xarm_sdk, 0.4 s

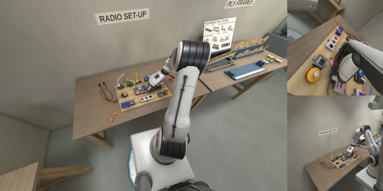R 529 -97 13, 3 0 -100, -14 99 0, 17, tips 24 39 156, 25 92 156, 9 62 106, -14 57 94, -30 55 85. Base. Camera 12 137 714, 57 -14 -81, -25 -97 0
arm.set_servo_cartesian([529.1, -96.5, 13.3, -179.9, 1.9, -171.9])
arm.set_gripper_position(108)
arm.move_thumb(23.7, 38.6, 155.7)
arm.move_index(24.7, 91.9, 156.3)
arm.move_middle(9.0, 62.4, 105.6)
arm.move_ring(-13.9, 56.8, 93.8)
arm.move_little(-30.2, 55.2, 84.7)
base.move(0.0, 0.0, 0.0)

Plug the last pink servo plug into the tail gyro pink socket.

arm.set_servo_cartesian([520.3, -101.2, 17.7, -179.9, 0.1, -175.4])
arm.set_gripper_position(105)
arm.move_thumb(24.0, 39.3, 154.7)
arm.move_index(24.2, 92.9, 156.3)
arm.move_middle(8.0, 61.4, 105.6)
arm.move_ring(-14.0, 56.9, 93.4)
arm.move_little(-29.9, 55.1, 84.6)
base.move(0.0, 0.2, 0.0)
